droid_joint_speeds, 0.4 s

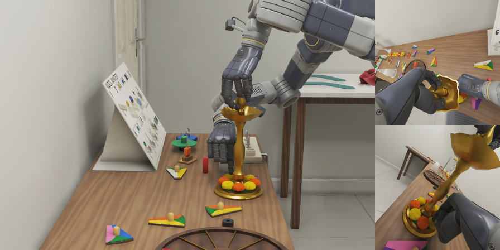R joints 70 45 -102 101 89 -50 -51, 394 -56 827, 1 35 -94, 31 89 33, 0, tips 21 44 81, 18 41 121, 6 43 74, -10 40 66, -22 39 60. L joints 6 110 -89 100 91 -100 126, 377 -23 1028, -21 -14 -97, -82 -52 25, 32, tips 15 -23 124, 24 -70 125, 6 -70 125, -10 -40 66, -22 -39 60. Torso joints 557. Base. Camera 716 1360 1330, -14 -96 -25, -99 14 0

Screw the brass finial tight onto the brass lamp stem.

[0.00, 0.00, 0.00, 0.00, 0.00, 0.00, 0.01, 1.00, 0.000, 0.000, 0.000, -0.003, 0.013, 0.003, 0.000, 0.000, 0.000, 0.000, 0.000, 0.000, 0.000, 0.000, 0.000, -0.22, 0.02, -0.14, -0.34, 0.42, -0.28, 1.26, 0.66, 0.000, 0.000, 0.000, 0.000, 0.000, 0.000, 0.000, 0.000, 0.000, 0.000, 0.000, 0.000, 0.000, 0.000, 0.000, -0.001, 0.000, 0.000, 0.000]
